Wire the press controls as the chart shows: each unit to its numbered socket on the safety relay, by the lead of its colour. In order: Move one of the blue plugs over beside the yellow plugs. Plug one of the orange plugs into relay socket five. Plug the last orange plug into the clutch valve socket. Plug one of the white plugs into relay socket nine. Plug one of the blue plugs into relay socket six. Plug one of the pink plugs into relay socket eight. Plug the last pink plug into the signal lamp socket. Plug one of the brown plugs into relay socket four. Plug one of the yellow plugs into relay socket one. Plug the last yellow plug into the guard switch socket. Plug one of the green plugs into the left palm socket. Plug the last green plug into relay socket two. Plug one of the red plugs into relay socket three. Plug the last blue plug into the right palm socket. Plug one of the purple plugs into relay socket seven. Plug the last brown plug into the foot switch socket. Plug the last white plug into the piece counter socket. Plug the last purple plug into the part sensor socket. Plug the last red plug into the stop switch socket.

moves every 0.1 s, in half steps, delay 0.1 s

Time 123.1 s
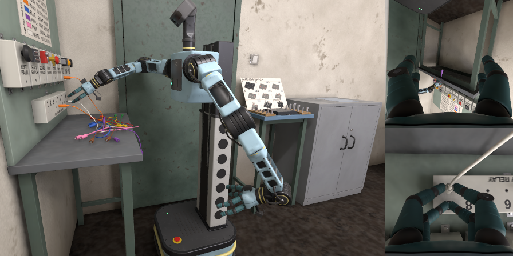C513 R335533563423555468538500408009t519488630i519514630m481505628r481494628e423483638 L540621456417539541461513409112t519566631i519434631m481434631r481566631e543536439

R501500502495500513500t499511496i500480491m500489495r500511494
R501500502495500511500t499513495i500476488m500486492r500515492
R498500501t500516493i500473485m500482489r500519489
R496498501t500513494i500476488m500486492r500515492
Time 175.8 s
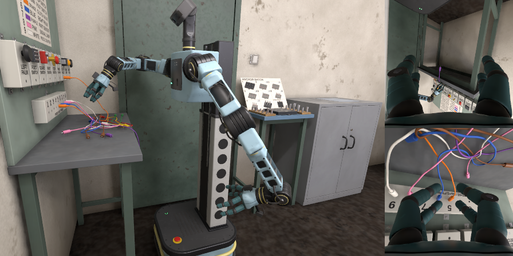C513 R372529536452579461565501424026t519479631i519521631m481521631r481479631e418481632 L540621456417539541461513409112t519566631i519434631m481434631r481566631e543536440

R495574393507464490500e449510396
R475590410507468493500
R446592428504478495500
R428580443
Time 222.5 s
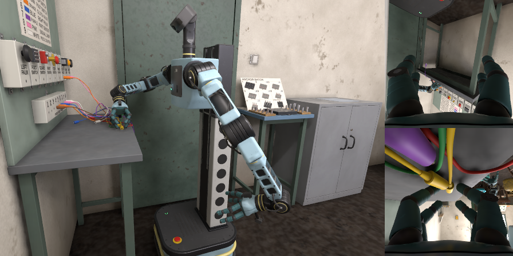C513 R413560529526567431593500536025t519480631i519520631m481519631r481480631e426516638 L540628456417539541461513409112t519566631i519434631m481434631r481566631e543544440

R504500502t500520491i500469485m500470485r500531485
R503506500t500522489i500467481m500467481r500533481
R501512502t500514494i500478490m500484492r500516492
R501516502t500509497i500486495m500492497r500507497
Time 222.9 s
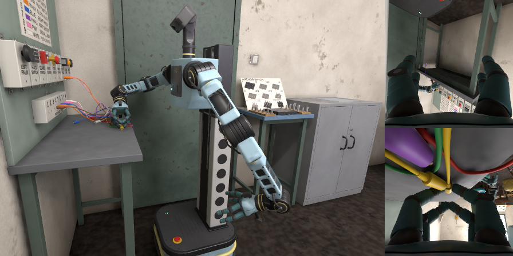C513 R414561529526567430593500536008t518487629i519511629m481505626r481495627e426516638 L540628456417539541461512409112t519566631i519434631m481434631r481566631e543544440

R501518502t500511496i500482492m500489495r500511494
R500520500t500514494i500478489m500485492r500515492
Rt500517493i500475487m500481489r500519489
Rt500519491i500472484m500478486r500522486
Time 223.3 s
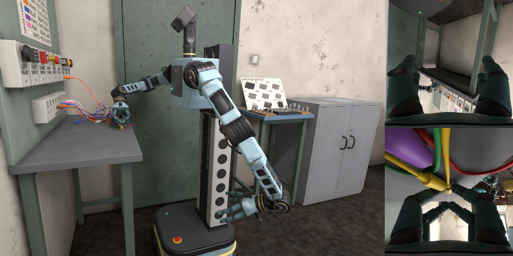C513 R414561529526567430593501536008t518487629i519511629m481505627r481494627e426516638 L540628456417539541461512409112t519566631i519434631m481434631r481566631e543544440

R500518500t501521489i500469481m500475483r500525483
R500504493500504500500t501523488i500468479m500474482r500526482
R500492483500510500500
R502490454499526498500
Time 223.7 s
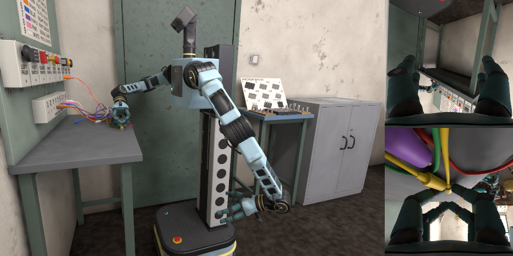C513 R414561529525567431594500534007t518487629i519511629m481505627r481495627e426516638 L540628456417539541461512409112t519566631i519434631m481434631r481566631e543544440

R505490428499542498500
R504492412497552500500t500519490i500470482m500478485r500523484
R497492406496558501500t500522489i500467479m500475482r500526482
R489492405496560501500
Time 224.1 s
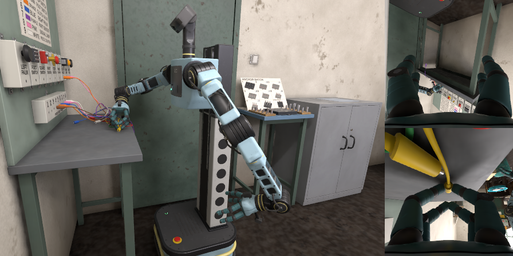C513 R413560516508568427599500510008t519488629i519511629m481505627r481495627e423518633 L540628456417539541461512409112t519566631i519434631m481434631r481566631e543544440

R481492408496560501500i500467478
R472484412497562502500
R464476415497562502500
R459464421497562502500
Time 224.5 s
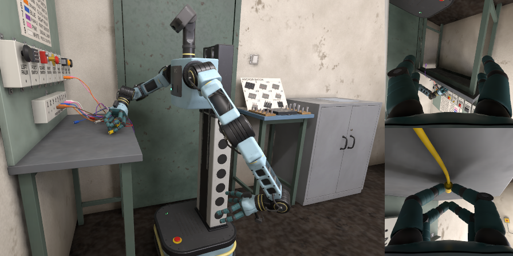C513 R409559500481567428597500475007t519488629i519511629m481505627r481495627e417528618 L540628456417539541461513409112t519566631i519434631m481434631r481566631e543543440

R455454429497562502500
R450444440497562502500
R448436451497562502500
R446430462498562504500
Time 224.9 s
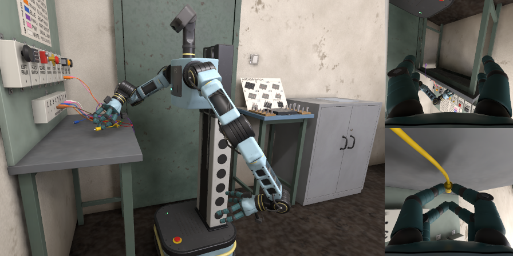C513 R400551488456566439581500441007t519488629i519511629m481505627r481495627e414533597 L540628456417539541461513409112t519566631i519434631m481434631r481566631e543543440

R445428470498562504500
R443430479498562504500
R440436484497560502500
R434450486498548501500
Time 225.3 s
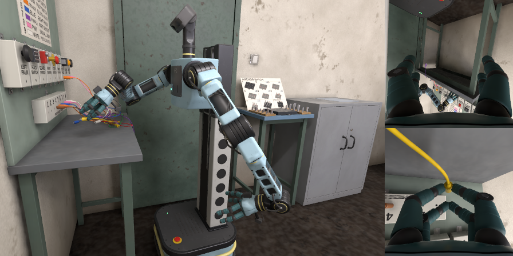C513 R390539482436565459554500416007t519488629i519511629m481505627r481495627e413530578 L540628456417539541461513409112t519566631i519434631m481434631r481566631e543543440

R428466485500536503500
R422488484500524503500
R422504484500516503500
R446508489
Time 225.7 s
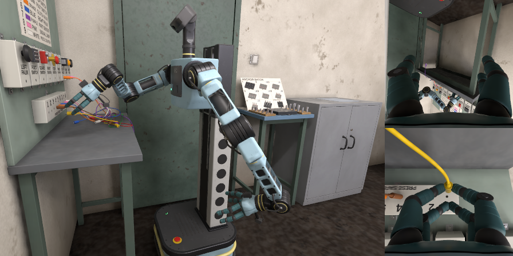C513 R376535479429565473535500406007t519488629i519511629m481505627r481495627e414524567 L540628456417539541461513409112t519566631i519434631m481434631r481566631e543543440

R473504497
hold
Rt499517492i501473485m500481488r500520488
Rt499511496i502481491m500489494r500512494
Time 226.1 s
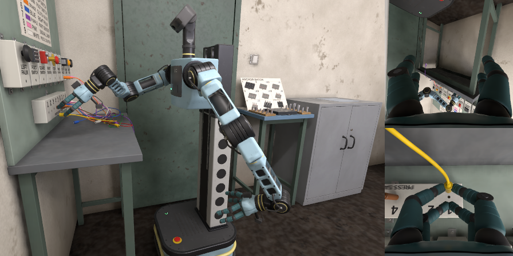C513 R371536478428564475533500406007t519488629i519511629m481505627r481495627e414522565 L540628456417539541461513409112t519566631i519434631m481434631r481566631e543544440

R498498501498500501500t499508497i502486494m500493497r500508496
R490490497497498507500i502485494
R482482495495496511500i502485493e493488505
R477484495i502485493m500492496
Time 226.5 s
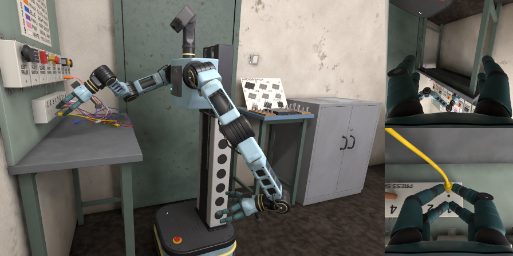C513 R370535477426562474534500406009t518487630i519511630m481506628r481494628e414522565 L540628456417539541461513409112t519566631i519434631m481434631r481566631e543544440

R479490495497498507500i502485493
R486496498i502485493
Ri502485493
Ri502485493
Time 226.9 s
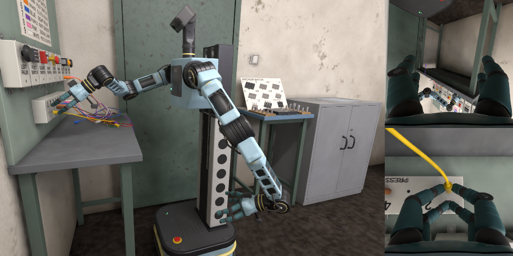C513 R367533476424559472535500406009t518487630i519511630m481506628r481494628e413520566 L540628456417539541461513409112t519566631i519434631m481434631r481566631e543544440

Ri501485493
Ri501485493
Ri501485493
Ri501485493
hold
R502498503
hold
